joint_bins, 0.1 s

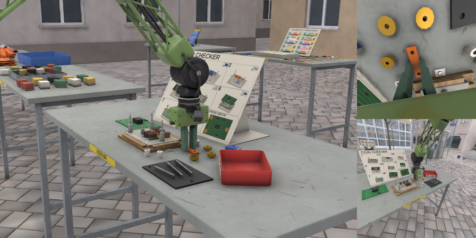R joints 4 47 94 0 39 -95, 919 -62 849, 0 0 -100, -100 -1 0, 17. Torso joints 603. Base. Camera 264 -1069 1245, 51 83 -24, 85 -52 0

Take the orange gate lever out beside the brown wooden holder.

128 128 128 128 128 128 66 128 128 128 128
